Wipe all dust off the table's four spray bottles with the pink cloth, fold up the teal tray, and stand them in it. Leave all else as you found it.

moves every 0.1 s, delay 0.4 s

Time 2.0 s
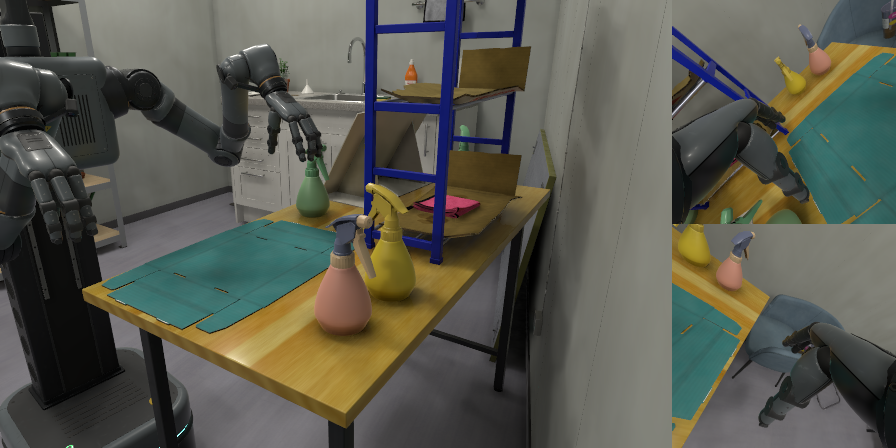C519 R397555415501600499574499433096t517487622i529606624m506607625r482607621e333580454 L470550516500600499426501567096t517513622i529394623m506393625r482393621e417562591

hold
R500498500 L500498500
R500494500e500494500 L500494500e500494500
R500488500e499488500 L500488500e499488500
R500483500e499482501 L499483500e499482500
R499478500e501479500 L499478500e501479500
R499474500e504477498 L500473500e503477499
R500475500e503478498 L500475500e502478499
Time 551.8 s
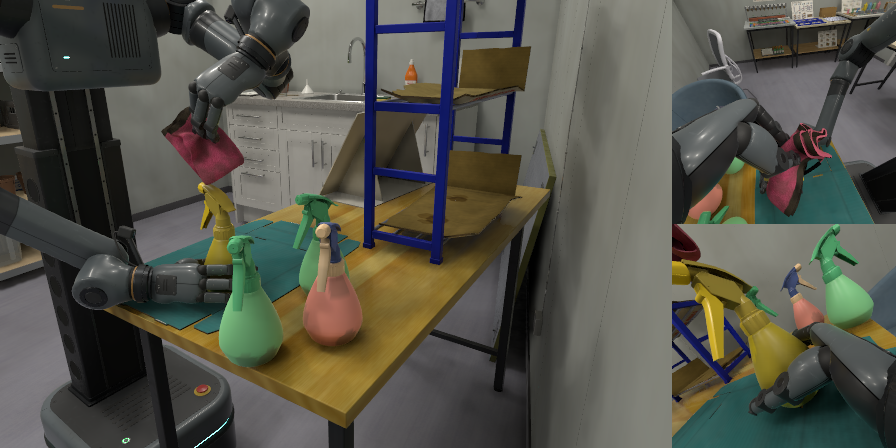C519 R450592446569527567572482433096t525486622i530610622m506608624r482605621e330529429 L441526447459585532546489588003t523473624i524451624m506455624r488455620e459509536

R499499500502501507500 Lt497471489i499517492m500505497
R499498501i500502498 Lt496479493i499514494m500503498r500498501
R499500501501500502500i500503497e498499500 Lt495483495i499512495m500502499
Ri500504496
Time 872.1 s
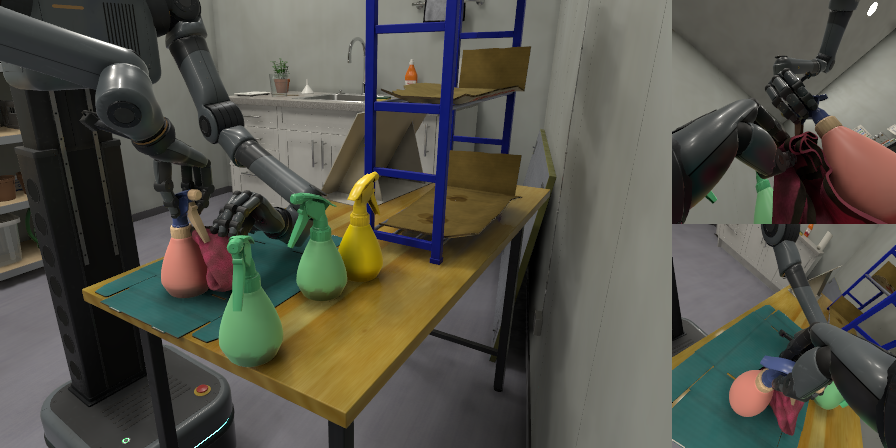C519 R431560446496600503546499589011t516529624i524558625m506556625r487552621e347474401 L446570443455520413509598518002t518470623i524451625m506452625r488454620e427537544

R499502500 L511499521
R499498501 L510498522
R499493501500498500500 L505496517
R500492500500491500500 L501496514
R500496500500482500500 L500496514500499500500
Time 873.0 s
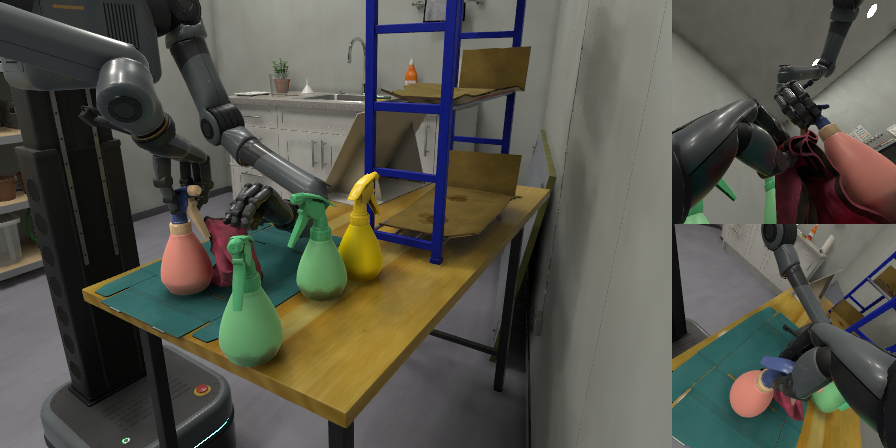C519 R430557446495600502538499593011t516529624i524558625m506556625r487552621e349474401 L450568453455521413510598519002t518470623i524451625m506452625r488454620e424540554

R499500502500465500500 L501496514500499500500e505500521
R499500501500475500500 L500497512
R499504501500486500500 L497499502
R499508500 L494501491
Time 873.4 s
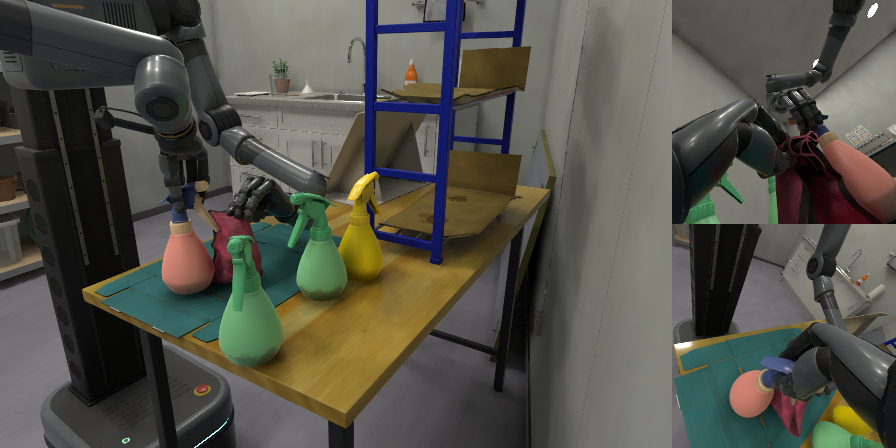C519 R431557447495600500482499598011t516529624i524558625m506556625r487552621e363479405 L451566460456521413509598519002t518470623i524451625m506452625r488454620e423541560

R500508499 L492503486
L493503486
R499503500 L495503490
L496502493
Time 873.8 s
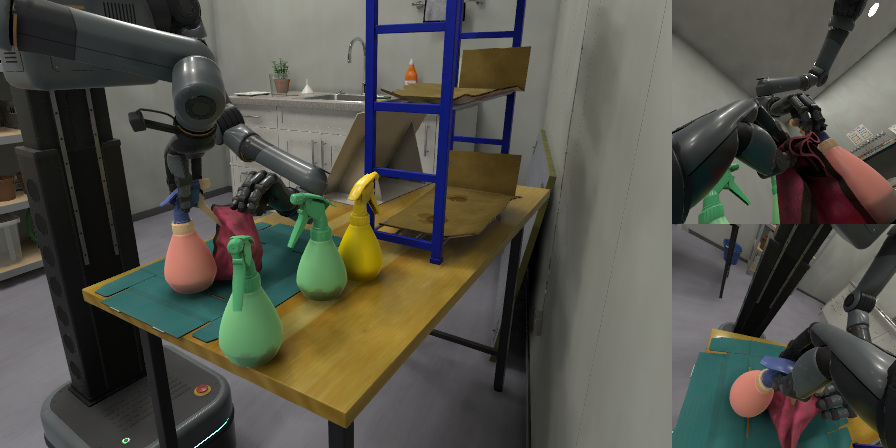C519 R430558447496600499452499588011t516529624i524558625m506556625r487552621e368480408 L451565463457521412509598519002t518470623i524451625m506452625r488454620e423541564

L498501496
hold
Lt501481494i499514494m500506496r500501500
Lt501478493i499516493m500507496r500501499
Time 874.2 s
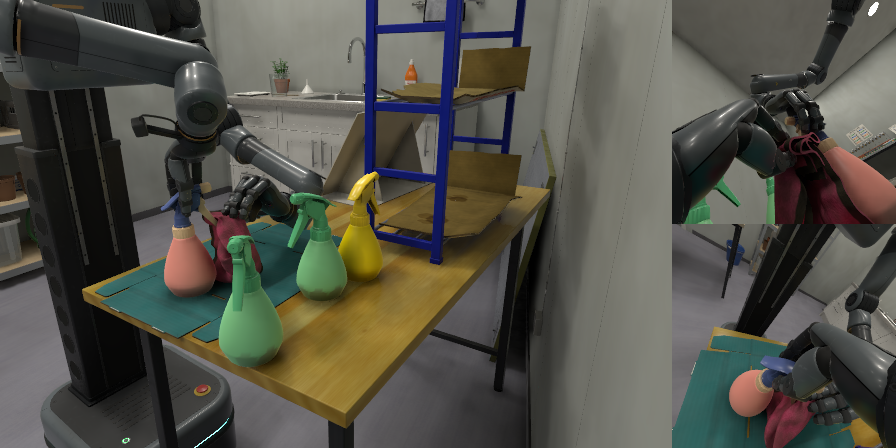C519 R430560447496600498452499588011t516529624i524558625m506556625r487552621e368481408 L448567457456521412509598519002t518470623i524451625m506452625r488454620e422541560

L498500499t502473490i498518491m500509495r500502499
L492500502t503469487i498520490m500510494
L485500506t503466485i498522489m500511494
L482501508r500501499
L484500507
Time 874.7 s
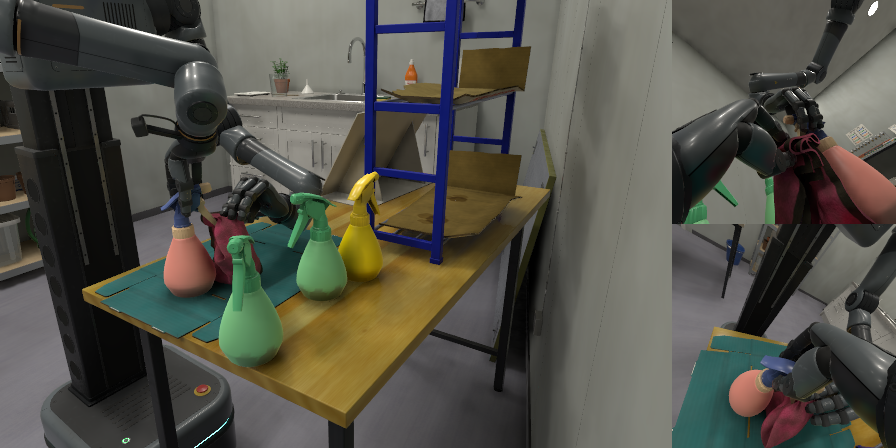C519 R430560447495600498452499588011t516529624i524558625m506556625r487552621e368481408 L448567457456521412509598519002t518470623i524451624m506452625r488455620e422541559

L496500500
L510500493t503470487i498520490m500510494r500499501
L518500490t503467485i498522488
L516500491t503470487i498520490
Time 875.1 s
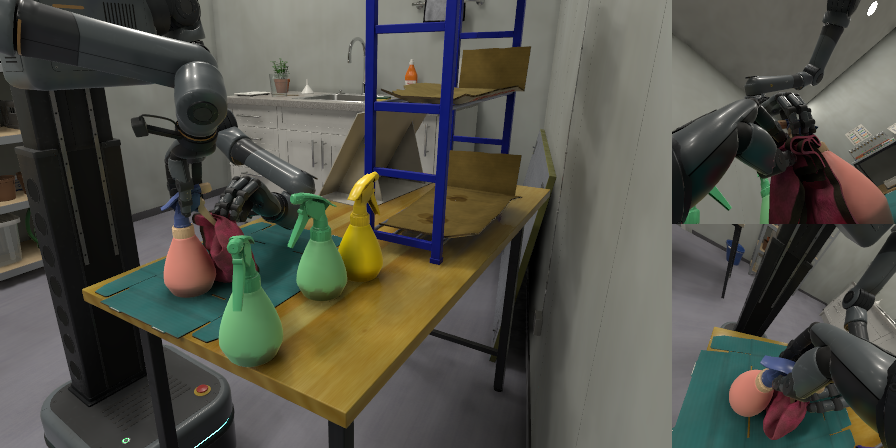C519 R430560447495600498452499588011t516529624i524558625m506556625r487552621e368481408 L442567460457521412509598519001t518469623i524451624m506453625r488457619e416543564

L503500497t503467486i498522489r500501499
R499502500 L489500504
R499502500500500500500 L482500507
L483500507
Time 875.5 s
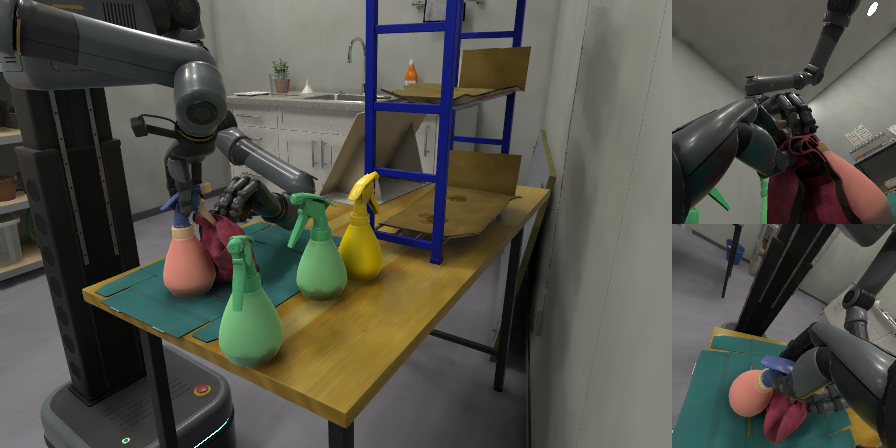C519 R431560447495600498452499588011t516529624i524558625m506556625r487551621e368481408 L446567457456521412509598519001t518469623i524450625m506453625r488456619e421542560

L496501501
L511501494t502473490i498519491m500509495r500499501
L518500490t501480493i499515493m500507496r500498501
L516500490t501484495i499513495m500506497
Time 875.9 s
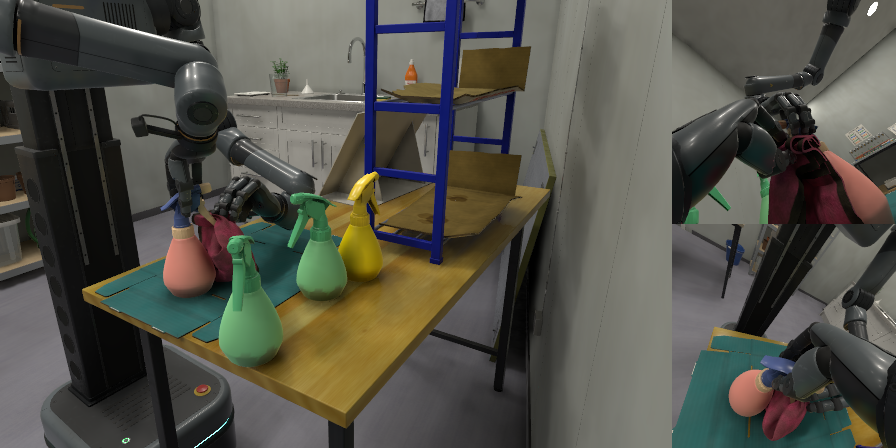C519 R430560447495600498452499588011t516529624i524558625m506556625r487552621e368481408 L442567459456521412509598519001t518469623i524451625m506453625r488457618e417543563

R499502500500500500500 L502500496t501480493i499515493m500507496
L489500504t502477491i499517492m500508495
L482500508t502473490i498519491m500509495
L483500507t503470488i498521490m500510494r500501500
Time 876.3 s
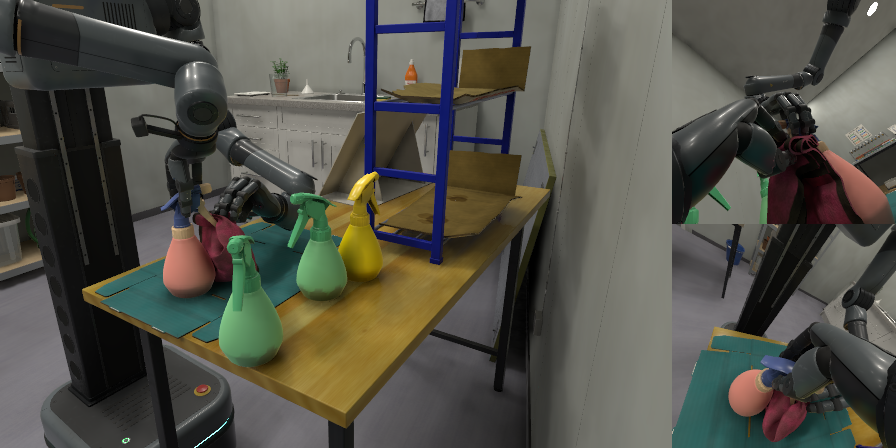C519 R431560447495600498452500588011t516529624i524558625m506556625r487551621e369481408 L446567457456521412509598519001t518469623i524450625m506452625r488456619e420542559

L496500500t503467486i498523489m500511494
R500502500 L511500493t503470487i498520490m500510494
L517500490t502473489i499518491m500509495
L517500490t502476492i499516493m500507496
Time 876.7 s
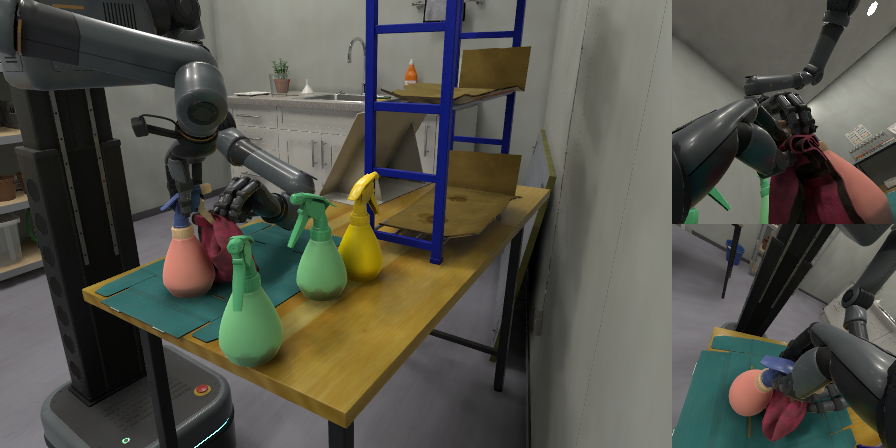C519 R430560447495600498452500588011t516529624i524558625m506556625r487552621e369481408 L441567459457521412509598519001t518469623i524450625m506452625r488455619e415543563

L510500494t502473490i498519491m500509495
Rt504538483m500489495 L503500497t503470488i498521490m500510494
Lt503467485i498522488m500511493r500501499
hold
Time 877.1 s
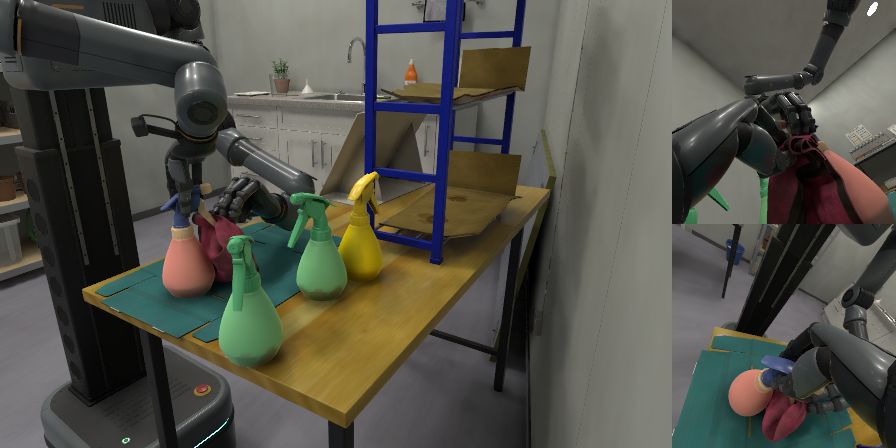C519 R431560447495600498452500588011t516529624i524558625m506555625r487551620e369481408 L444567457456521412509598519001t518469623i524450625m506453625r488456619e418542560

hold
hold
L505500510
R499501501 L509500521
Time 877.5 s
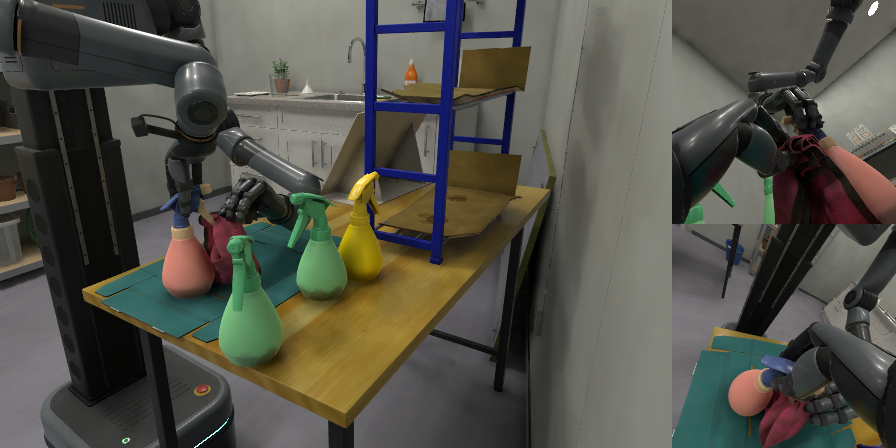C519 R430560447495600498453500588011t517529624i524558625m506555625r487551620e369481408 L447567456456521413509598519001t518469623i524451625m506453625r488457619e421542558

R499497500e500495499 L504499521t503471487i498521489m500510494r500499501
R500493500500499500500 L495497516t502478492i499517492m500508496r500498501
R500493500500493500500 L490496513500501500500t501485496i499513495m500506497
R498496500500486499500 L489496512t500486496i499512495r500498501
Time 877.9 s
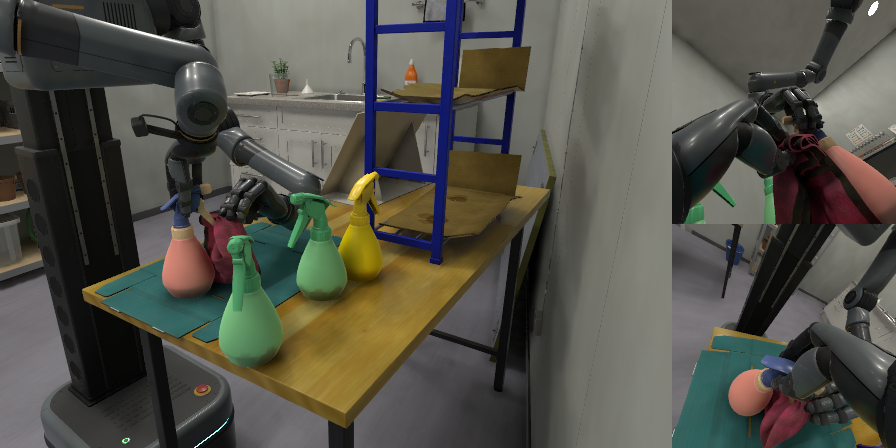C519 R430560447495600498452500588011t516529624i524558625m506556625r487552621e369481408 L448567459456521413509598519001t518468623i524450625m506452625r488457618e421542560

R498498499500478499500 L490496512
R499499500500472500500 L490496513499501500500
R499499500500474500500e516498509 L490496513e493500514
R499500500500481500500 L490497511
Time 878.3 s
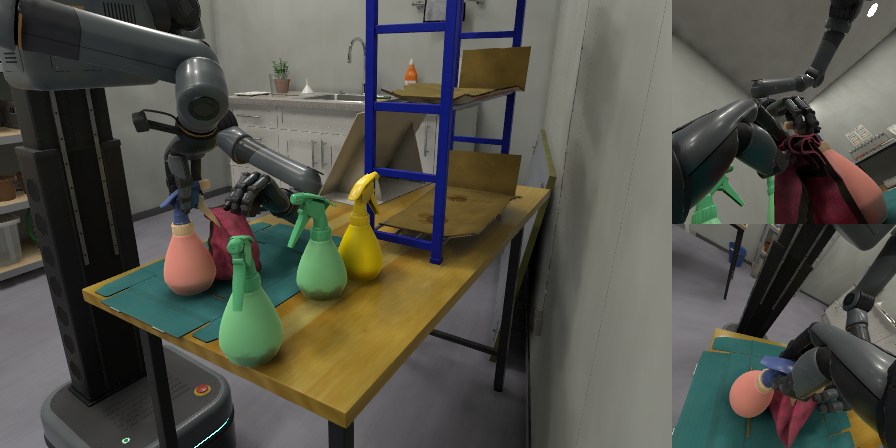C519 R430558447495600498449499586011t516529624i524558625m506556625r487552621e369479409 L447566465456521413509598519002t518469623i524450625m506452625r488456619e418543565

R499505500500490500500 L490499499
R499508500 L490502488
R499508500 L491504483e505500493
R500504499 L493504485e510498497
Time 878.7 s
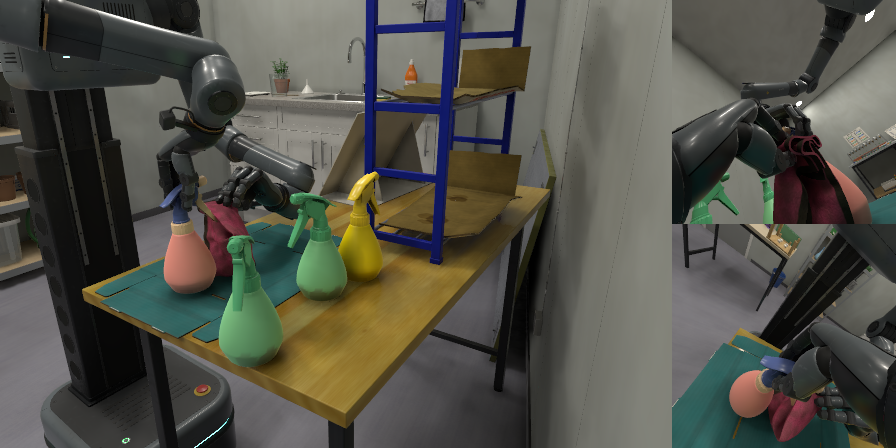C519 R430557447497600496422500562011t516529624i524558625m506556625r487552621e375479412 L443564470455521413510598519002t518470623i524450625m506452625r488455620e413543571

L495503489e507499497
L496502492
L497501495
R499503499
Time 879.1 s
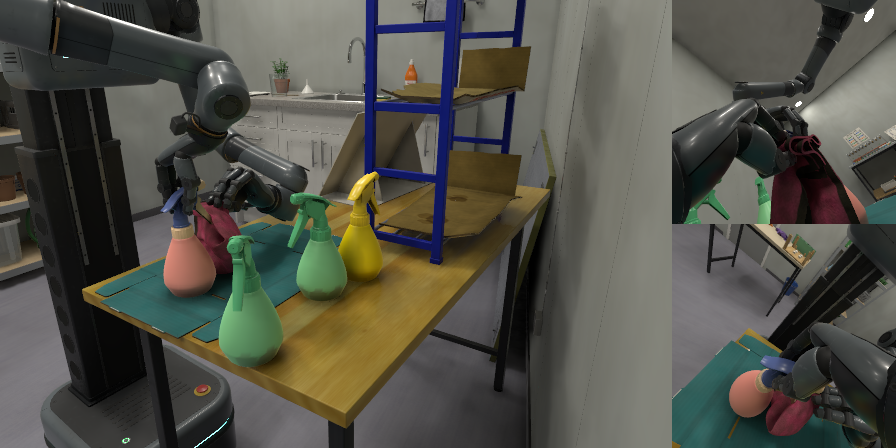C519 R429559447497600496416500555011t516529624i524558625m506556625r487552621e376480413 L438565466455521413510598518002t518470623i524450625m506452625r488455620e414543571

Lt501483495i499513495
Lt501480493i499515493m500507496r500501500
Lt502476491i499517492m500508495
Lt502475491i499517492r500501499
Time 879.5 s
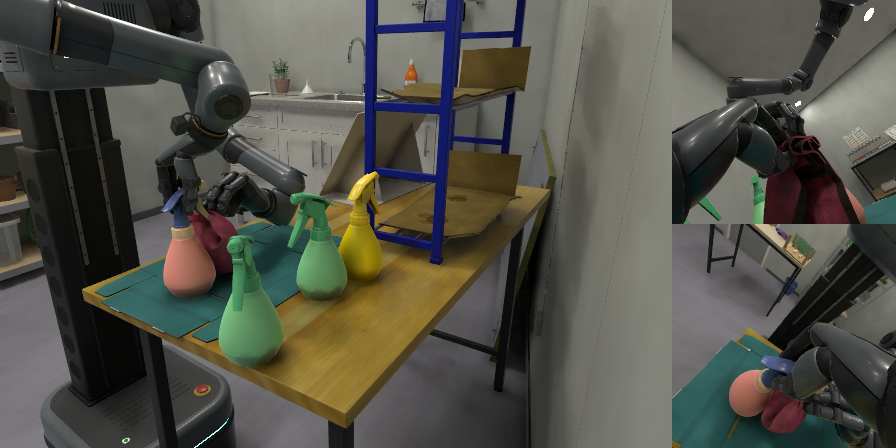C519 R430560447497600496416500555011t516529624i524558625m506556625r487552621e376480413 L437566464455521413510598518002t518470623i524450625m506452625r488455620e414543570

L496501500t502472489i498519491m500509495r500501499
L492501502t502476491i499517492m500508496
L489501504t501481494i499515494m500507497r500499501
L489501505t500486496i499512495m500506497
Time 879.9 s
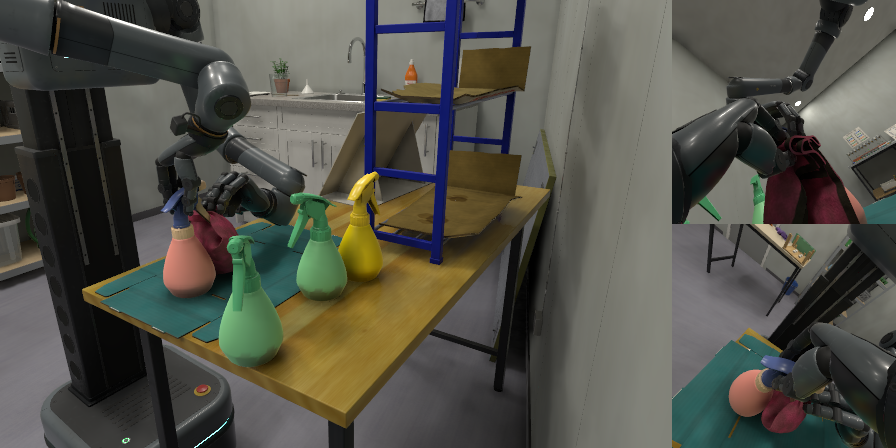C519 R430560447497600496416500555011t516529624i524558625m506556625r487552621e376480413 L437566464455521413510598518001t518469623i524450625m506452625r488456620e414543570

L497501501
L509501493
L517501489
L519500487
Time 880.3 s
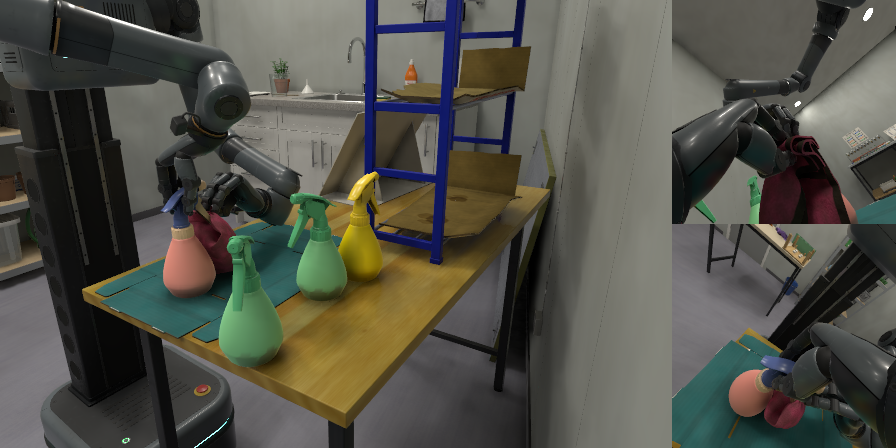C519 R430560447497600496416500555011t516529624i524558625m506556625r487552621e376481413 L433566465455521413510598518002t518469623i524450625m506452625r488455620e412543571

L509499493t501484495
L493498501t501480494i499514494
L482498507t502477492i499516493m500508496r500501499
L479499509t502474490i498518491m500509495
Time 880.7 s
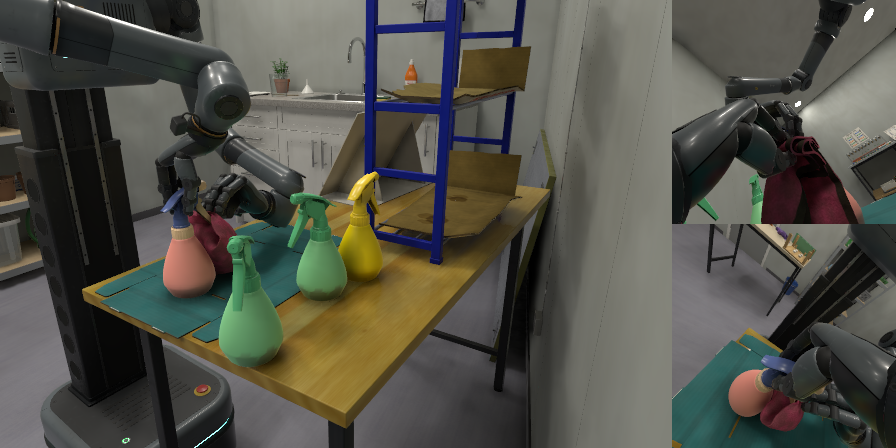C519 R430560447497600496417500555011t517529624i524558625m506555625r487551620e376481413 L437566463455520413510598518002t518470623i524450625m506452625r488455620e414543569

L490500504t502472489i498519491r500501499
L506500496t501479493i499515494m500507496
L517500490t501484495i499512495m500505497r500499501
L520501488t501485495r500498501
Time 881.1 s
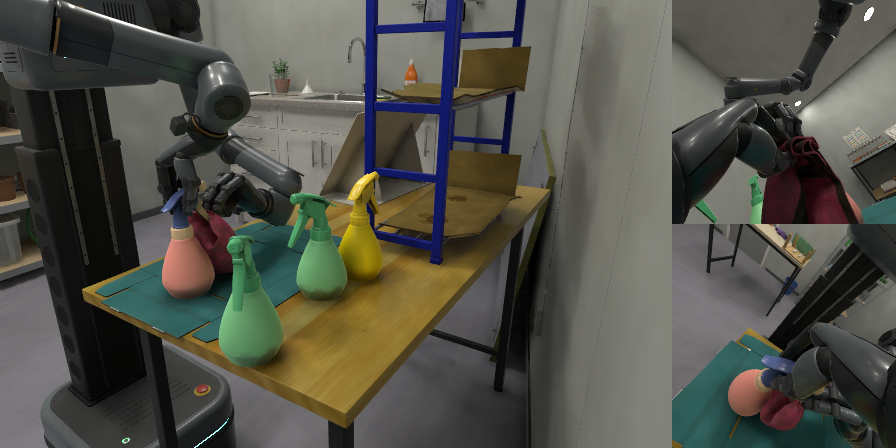C519 R429560447497600496417500555011t517529624i524558625m506555625r487551621e376481413 L434566464455521413510598518001t518470623i524451625m506453625r488455620e412543569

L508502493t501484495r500499501
L493502501t501480493i499513494m500506496
L482503507t502476492i499515493m500507496r500501499
L479503510t502473490i499517492m500508496r500502499
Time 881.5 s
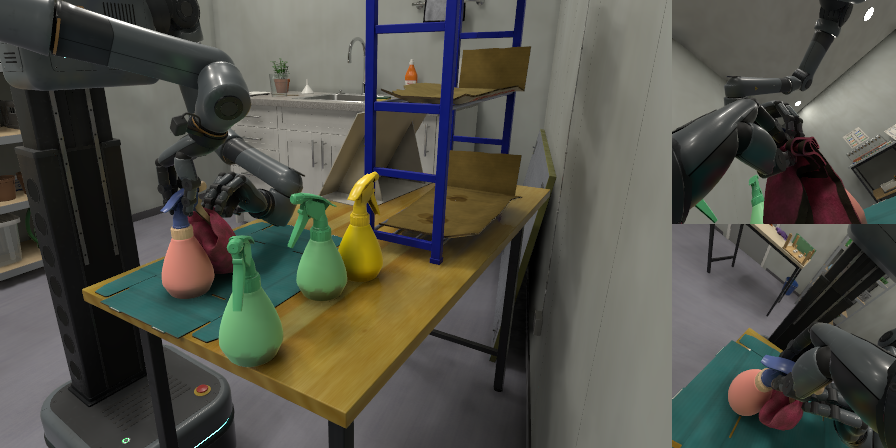C519 R430560446497600496417500555011t517529624i524558625m506555625r487551620e376481413 L438566461455520413510598518002t518470623i524451624m506453625r488455620e414543567

L490502504t502471488i499518491m500508495
L507502496t501479493i499515494m500507497r500500501
L517501490t501484495i499512495m500505497r500499501
L520501488t501485495i499511495
